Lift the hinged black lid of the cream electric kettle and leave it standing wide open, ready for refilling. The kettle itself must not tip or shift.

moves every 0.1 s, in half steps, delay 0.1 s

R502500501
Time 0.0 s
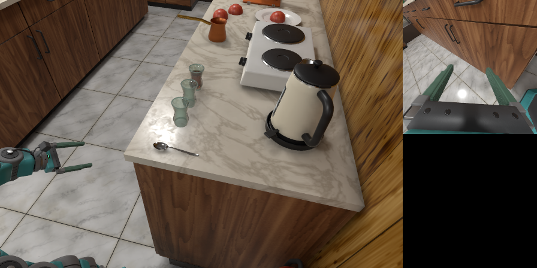C547 R400694401565548558546536419080e371648303

R502494501
R502482501e501484498
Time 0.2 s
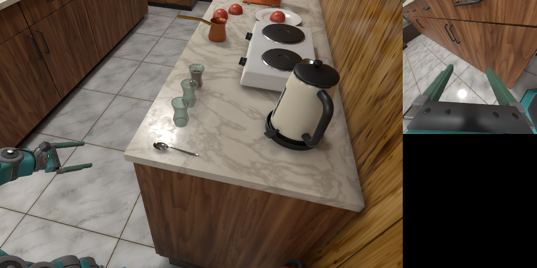C547 R400693401565548558546536419080e372648303

R502468499e499468498
R501456498e499458498
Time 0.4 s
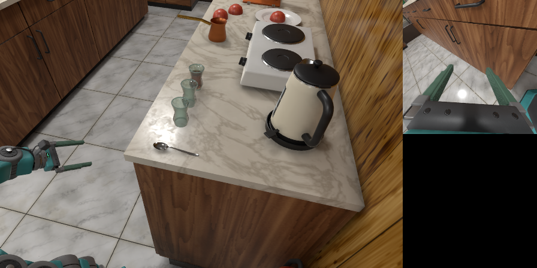C547 R400690401565548559546536419080e372645303

R500446500e502452501
R502450501e502454501
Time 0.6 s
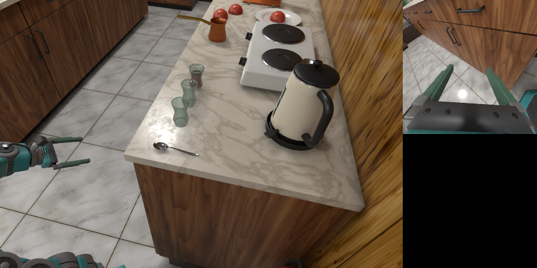C547 R399684401565548558546536419080e372639303

R502456501e500458500
R502458501e500460500
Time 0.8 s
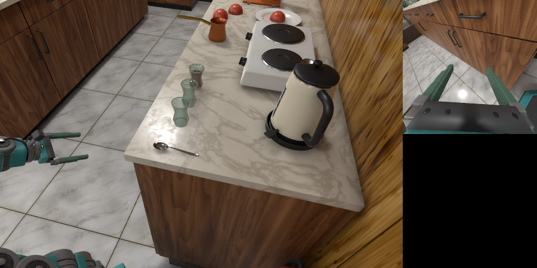C547 R400679401565548558546536419080e372634303

R502462501e498462499
R502460501e498462499
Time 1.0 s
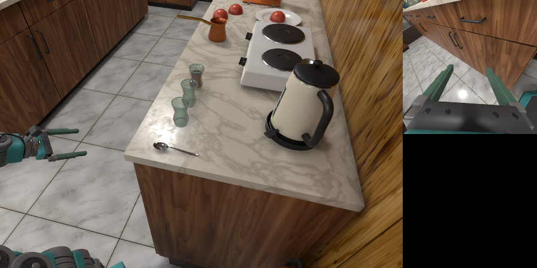C547 R400673401565548558546536419080e372630303

R502460501e500460500
R502468501e498464499
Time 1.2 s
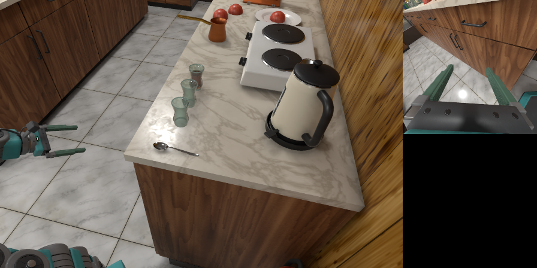C547 R400669401565548558546536419080e372625303

R502482501e494476498
hold
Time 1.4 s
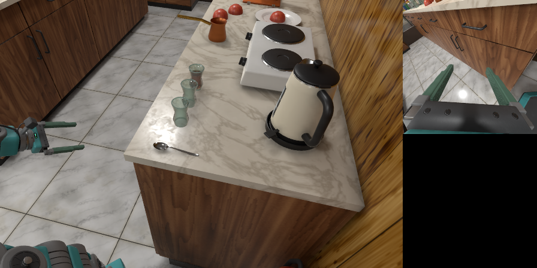C547 R400668401565548559546536419080e371622303

hold
hold
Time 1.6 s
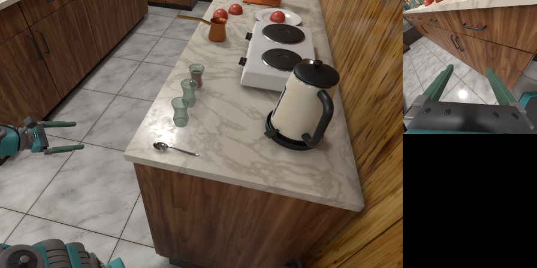C547 R400668401565548559546536419080e371622303

hold
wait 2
Re515486506
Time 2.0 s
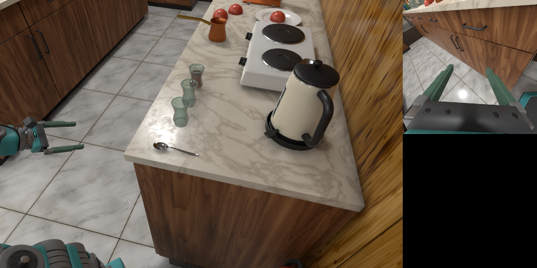C547 R400668401565548559546536419080e371622303

Re524476512
Re523476514
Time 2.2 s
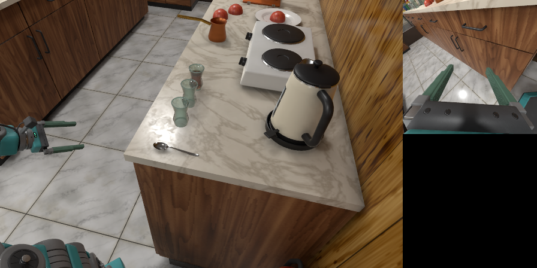C547 R400668401565548559546536419080e374620304

Re523478514
Re523482516
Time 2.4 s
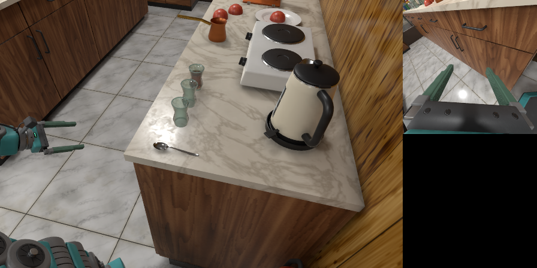C547 R400668401565548559546536419080e377617306

R502498499e525482517
Re525482517
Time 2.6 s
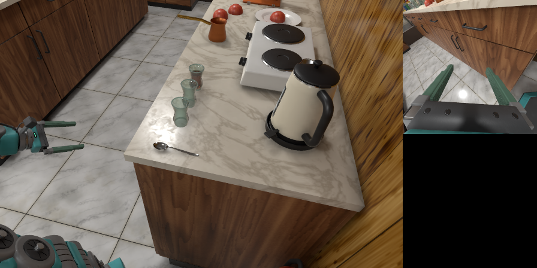C547 R399668401565548559546536419080e380615308

R509492488498498499500
R519484476496496499500
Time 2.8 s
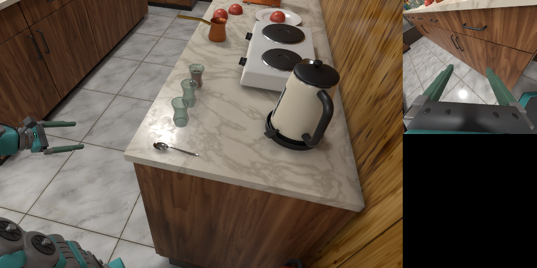C547 R400667400565548559547536419080e382614308

R531472460496492499500e559478464
R538464448494490498500e584472456
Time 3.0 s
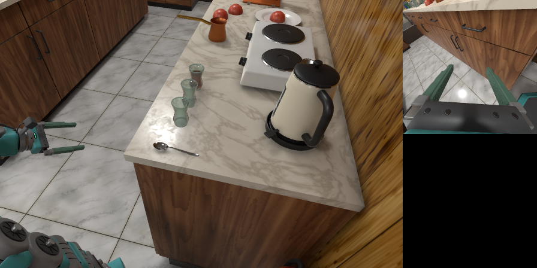C547 R403664396563549560549534420080e389611304

R547460438492488498500e592472447
R553454431491488496500e597478438
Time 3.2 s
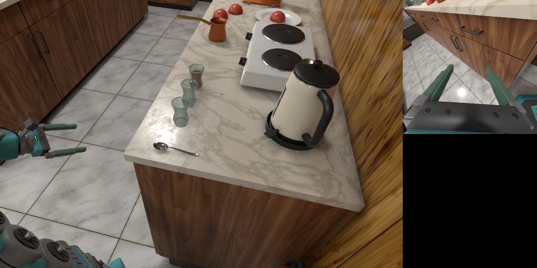C547 R407661391561550562553533422080e399608297

R557454430491488496500
R557454432491486496500
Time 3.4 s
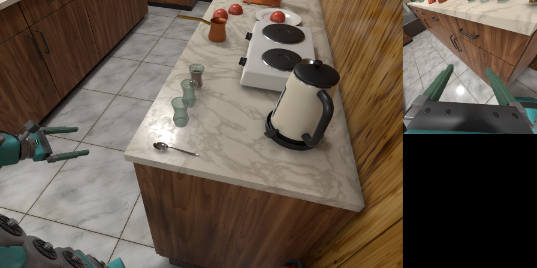C547 R413656383558551564557530424080e411607290

R559454433491486496500
R560454435491488494500e588502438
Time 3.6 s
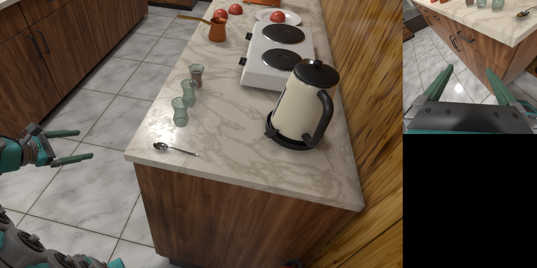C547 R419651375555552566563526427080e423606283

R564454438492488492500e584506439
R567456441492488492500e584512439
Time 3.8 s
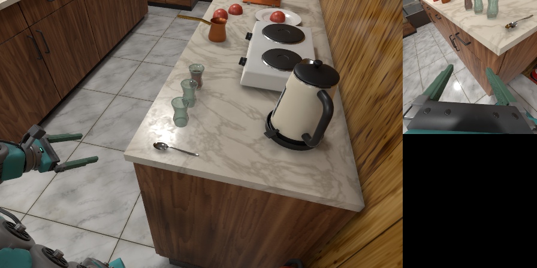C547 R426646368553552567567523430080e433607275

R566458451493486494500e583516449
R567458457494488492500e587516467
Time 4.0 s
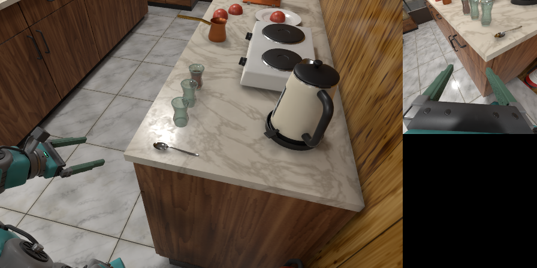C547 R433641362550553569572520433080e443609269

R572458463494488492500e591514482
R576458468496486493500e592522478
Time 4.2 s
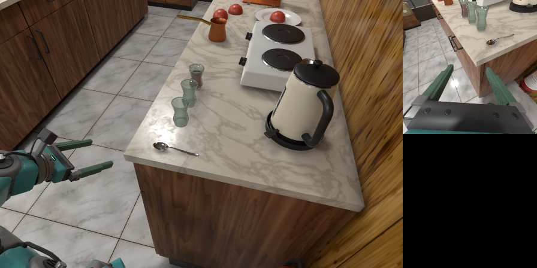C547 R441637357547553571576516437080e453611267

R584460472499488489500e569528458
R590458480501488488500e548528442
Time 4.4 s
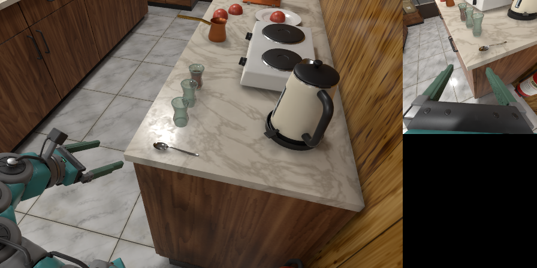C547 R449632353544552573580514442080e462614263

R590458486501490488500e540524442
R593460491505490489500e547524454
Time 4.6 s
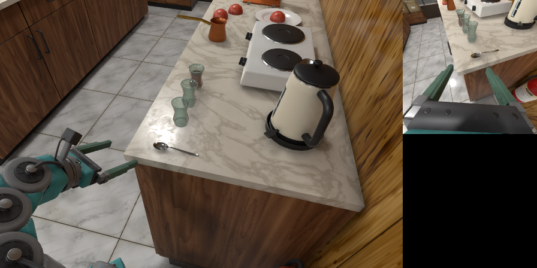C547 R460627351543550575583511445080e467617257

R591458499507490489500e565526480
R594458506507492487500e573526498
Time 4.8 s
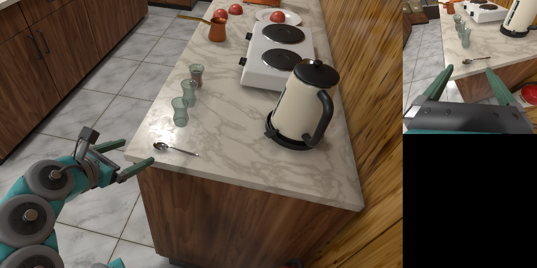C547 R470623350542547578586508449080e474619254

R595460514507496487500e572524510
R594458518509498488500e566522517
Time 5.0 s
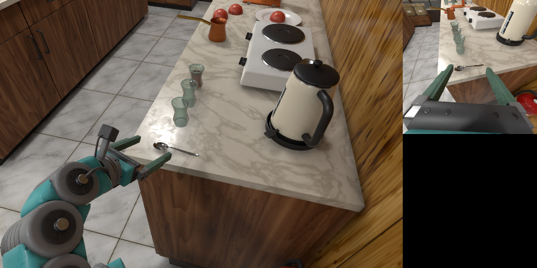C547 R481619351542544580587506452080e483622256

R593456524509500488500e555520520
R592456528509502488500e540518523
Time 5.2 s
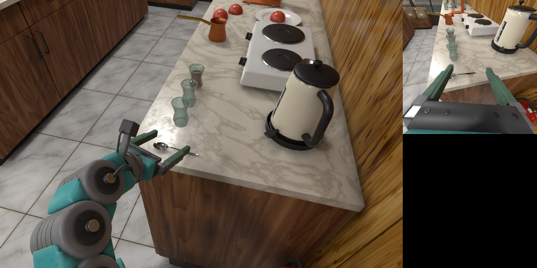C547 R491614353542539582588503453080e489624258

R589456531509504488500e534516529
R588456533509506488500e525512531
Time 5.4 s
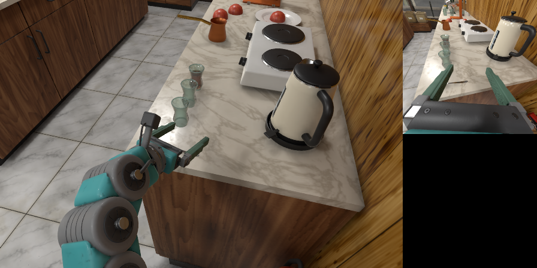C547 R502609356545536582588501452080e493626262

R587456537509510490500e521506540
R587454539507512489500e518502548
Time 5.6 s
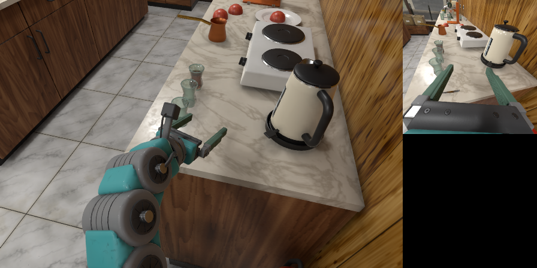C547 R512605360548532582586499450080e495626266

R584454542507514489500e515496555
R584456544506516491500
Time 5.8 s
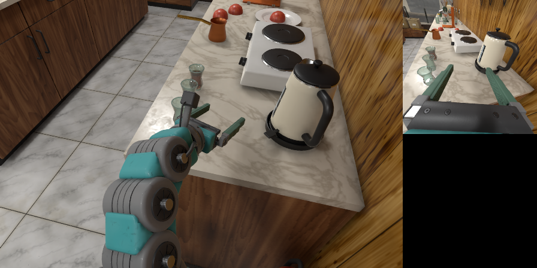C547 R522600364552529580584497446080e497625272

R578456549504518491500
R578456549504520493500
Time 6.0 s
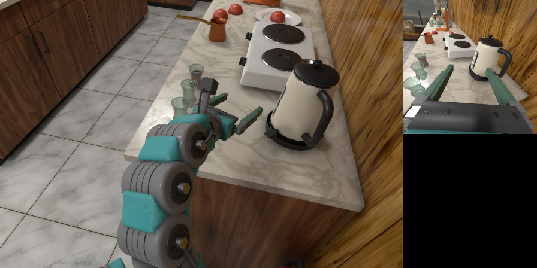C547 R531595369557526578581496442080e496622279

R576460549504522493500
R578464551506522493500
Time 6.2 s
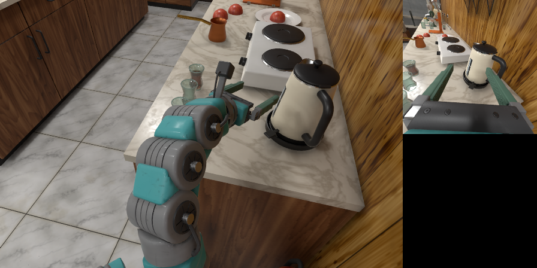C547 R540591374563525573576495436080e494618286

R573468552505522495500e480474577
R567472551505520495500e481478580
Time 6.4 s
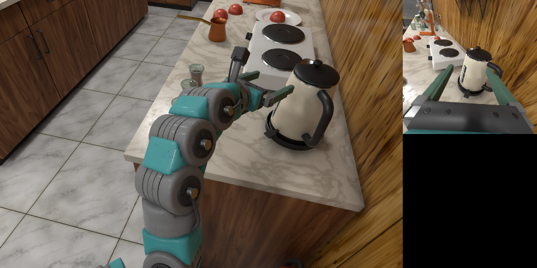C547 R550587379569523568571494430080e492615294

R554478545505516497500e475480572
R542482536503514497500e473482563
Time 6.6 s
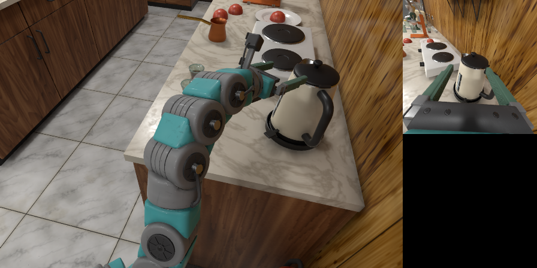C547 R557585384573522564567495426080e489612303

R530486528503512497500
R519488522503510497500
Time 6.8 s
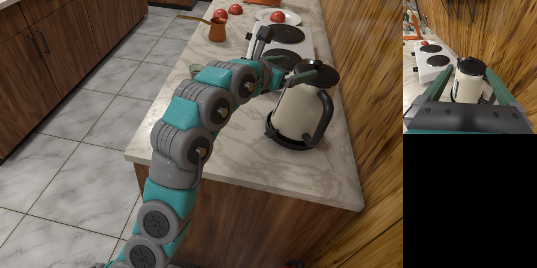C547 R562584388576522561563495423080e487611309

R509490513
hold
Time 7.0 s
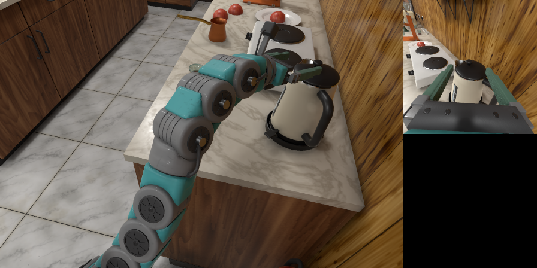C547 R565583389578521559561495421080e485610312

hold
hold
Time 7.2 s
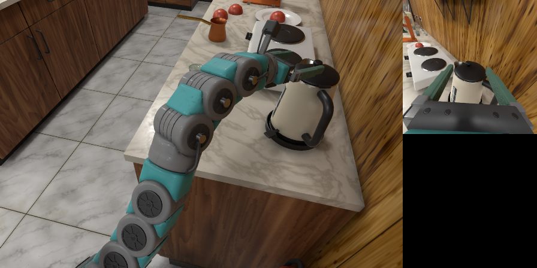C547 R565583390578520559561495421080e485610312

hold
hold
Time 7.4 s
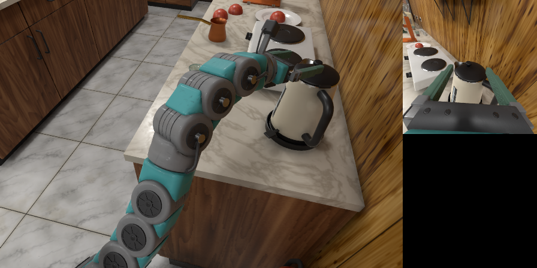C547 R565582390578520559561495421080e485610312

hold
R493496502
hold
